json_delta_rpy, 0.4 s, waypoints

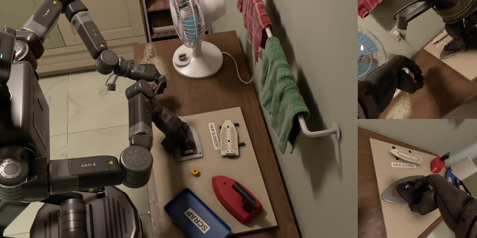R 487 22 41, 7 -1 -100, 70 -71 5, 45, tips 15 17 124, 24 77 125, 6 77 125, -10 41 57, -22 41 52. L 456 214 72, 36 -8 -93, -90 21 -37, 20, tips 15 -29 124, 23 -62 126, 6 -65 126, -10 -41 64, -21 -39 58. Camera 422 -836 1343, 6 58 -82, 98 -19 -6

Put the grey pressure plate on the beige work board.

{"right": {"position": {"x": 0.3, "y": -0.4, "z": 10.0}, "rotation": {"roll": -0.4, "pitch": 3.8, "yaw": -0.1}, "grip": 0.31, "thumb": {"thumb_x": 1.1, "thumb_y": 15.7, "thumb_z": -2.9}, "index": {"index_x": -0.9, "index_y": -8.7, "index_z": -1.1}, "middle": {"middle_x": -0.1, "middle_y": -7.7, "middle_z": -2.0}, "ring": {"ring_x": -0.5, "ring_y": 0.4, "ring_z": -0.3}, "little": {"little_x": 0.2, "little_y": 0.3, "little_z": -0.8}}, "left": {"position": {"x": -0.2, "y": 0.1, "z": 0.1}, "grip": 0.17, "thumb": {"thumb_x": 0.1, "thumb_y": -2.8, "thumb_z": -0.6}, "index": {"index_x": -0.2, "index_y": 1.1, "index_z": -0.3}, "middle": {"middle_x": 0.0, "middle_y": 2.1, "middle_z": -0.9}, "ring": {"ring_x": 0.0, "ring_y": -0.1, "ring_z": 0.1}, "little": {"little_x": 0.3, "little_y": 0.0, "little_z": 0.1}}}
